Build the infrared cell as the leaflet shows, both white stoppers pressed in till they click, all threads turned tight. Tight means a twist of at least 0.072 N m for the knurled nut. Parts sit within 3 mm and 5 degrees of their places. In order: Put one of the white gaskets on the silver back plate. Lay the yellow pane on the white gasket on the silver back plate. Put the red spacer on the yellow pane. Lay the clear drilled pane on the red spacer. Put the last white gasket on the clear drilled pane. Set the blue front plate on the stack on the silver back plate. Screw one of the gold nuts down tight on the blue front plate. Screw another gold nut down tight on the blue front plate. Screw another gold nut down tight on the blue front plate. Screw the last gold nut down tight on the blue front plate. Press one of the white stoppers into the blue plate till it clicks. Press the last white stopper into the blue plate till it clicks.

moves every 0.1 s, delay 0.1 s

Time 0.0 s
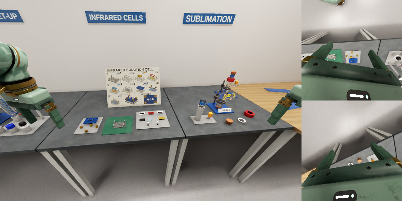C532 R617561313500600499402500520110e630524244 L410566317500600499402500519110e369532263 E511532

hold
B501501501
B503502503
L500500500 B506504505
R500500500 B509507508
B512509510
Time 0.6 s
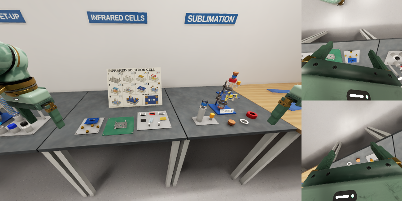C532 R617561313499600500402500520110e630524244 L410566317500600499402500519110e369532263 E511532

B515510513
B517512515
B519514517
R499499500 B521516519
B522517520
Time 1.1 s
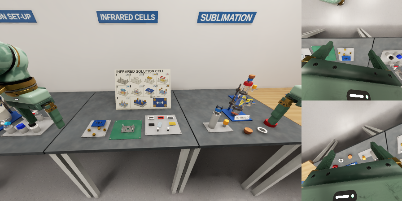C532 R617561313500600500402500520110e630524244 L410566317500600499402500519110e369532263 E511532

B524517521
B525518522
B525519523
B525519523
B525519522
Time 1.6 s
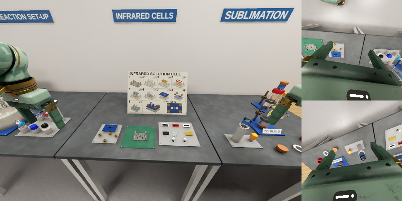C532 R617561313500600499402500520110e630524244 L410566317500600499402501519110e369532263 E511532

L500499499 B525518522
B525518522
B523517521
B521516519
B519514517
